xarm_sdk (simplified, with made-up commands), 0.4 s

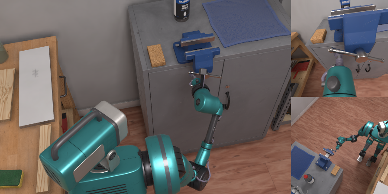R 493 -388 961, 98 0 -17, 3 -99 12, 40. Camera -401 -102 2069, 59 -6 -80, -18 -98 -6
arm.set_servo_cartesian([492.8, -388.1, 960.8, 145.3, -77.8, 35.5])
arm.set_gripper_position(850)

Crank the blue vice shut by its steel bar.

arm.set_servo_cartesian([495.0, -468.7, 993.2, 145.0, -77.9, 35.8])
